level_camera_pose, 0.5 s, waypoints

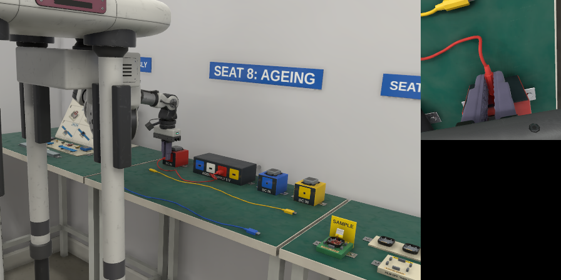R -159 423 1640, -1 100 1, -79 -1 62, 9. Base. Camera 466, 1 21 98, 100 -5 0
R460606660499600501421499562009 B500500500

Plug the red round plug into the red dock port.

R460606660500600500421500562024
